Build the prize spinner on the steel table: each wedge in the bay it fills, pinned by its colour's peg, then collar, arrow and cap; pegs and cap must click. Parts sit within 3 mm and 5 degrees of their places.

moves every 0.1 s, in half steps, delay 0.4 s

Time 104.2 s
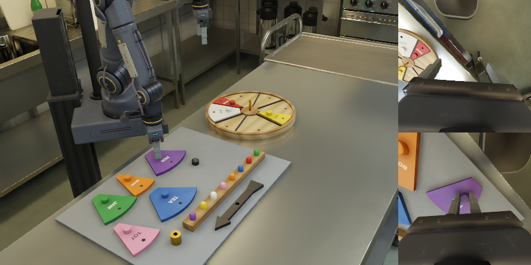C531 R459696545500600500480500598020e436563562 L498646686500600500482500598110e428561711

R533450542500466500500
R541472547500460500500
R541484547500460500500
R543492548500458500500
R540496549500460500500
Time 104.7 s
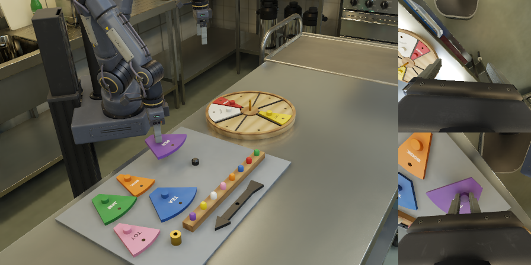C531 R462679549500600500470500595020e416560569 L498646686500600500482500598110e428561711

R542498550501460498500
R542498550503460499500
R542498550503458499500
R540498549500460500500
R540498549500460500500
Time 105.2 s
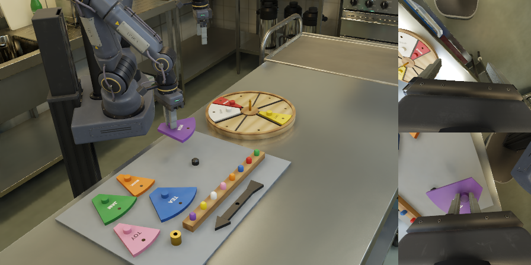C531 R473676562500600499438500579020e420561566 L498646686500600500482500598110e428561711

R540498549500458500500
R542498550501458498500
R540498549501460498500
R542498550501460498500
R541498547500460500500
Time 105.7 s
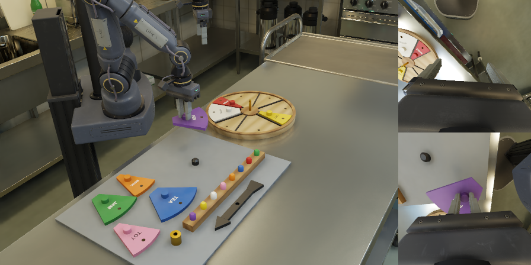C531 R484676574499600500414500551020e432562564 L498646686500600500482500598110e428561711

R542500550500458500500
R541500547500460500500
R540498549501460498500
R541498547501460498500
R540498549501460498500
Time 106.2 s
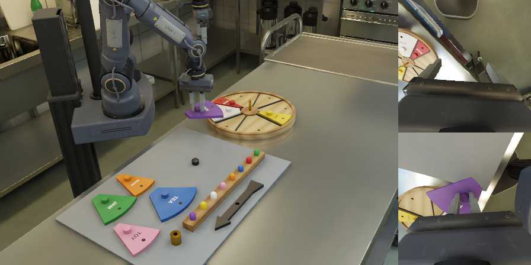C531 R495676586500600499401500517020e444563565 L498646686500600500482500598110e428561711

R541498547500460500500
R540498549500460500500
R540498549500460500500
R541498547501460498500
R541498547501458498500e548524509
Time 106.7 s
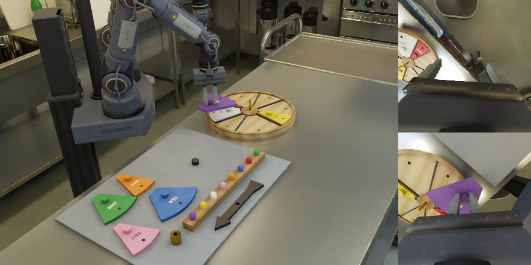C531 R506676599500600500402500481020e457567568 L498646686500600500482500598110e428561711

R541498547501460498500
R541498547502460501500
R540500549500460500500
R542502550500462500500
R546504556501466498500
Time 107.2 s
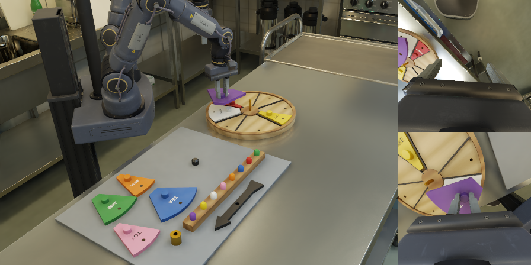C531 R517676611500600499415500447020e469572572 L498646686500600500482500598110e428561711

R553508561501472498500
R551518560501482498500
R544528555500490500500
R530540536
R517546522
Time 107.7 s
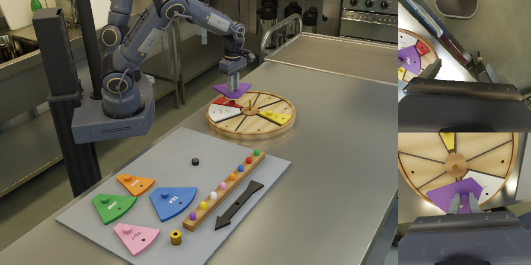C531 R529677625500600500437500422020e482580579 L498646686500600500482500598110e428561711

R506536507
R500522500
hold
R498502499
hold
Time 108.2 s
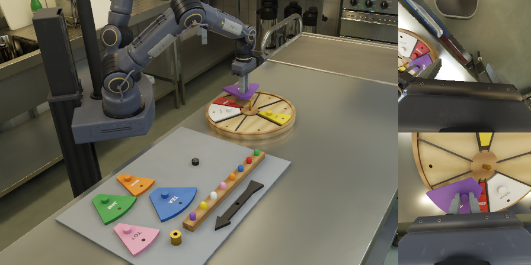C531 R538686635500600499443499418020e491588586 L498646686500600500482500598110e428561711

hold
hold
hold
hold
R497498497
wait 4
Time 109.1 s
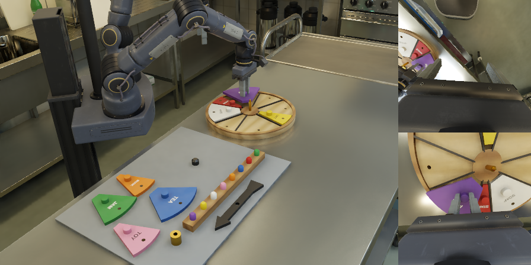C531 R538688635500600500442500418020e491589586 L498646686500600500482500598110e428561711

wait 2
R499504502500494500500
R500512500500492500500
R500514500500494500500
R498510499
R497508501
R498508499
R498510499
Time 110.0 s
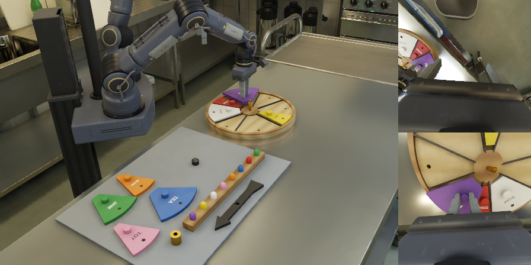C531 R538690635500600499445499416020e492590586 L498646686500600500482500598110e428561711

R498510499
hold
hold
hold
R497500501500500500515
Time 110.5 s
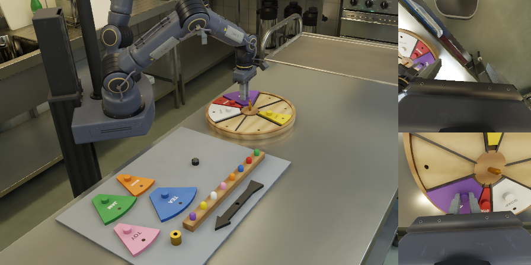C531 R538693635500600499446499416020e493591587 L498646686500600500482500598110e428561711

hold
hold
hold
R498500499
hold
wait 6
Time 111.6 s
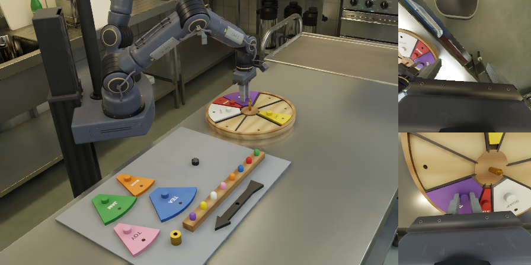C531 R538693635500600500446500416035e493592587 L498646686500600500482500598110e428561711

R498478499
R497456497500500500503
R490438483501502498500
R478436463500508500500
R465450434500520500500
R454468412500530500500
R448484396500538500500
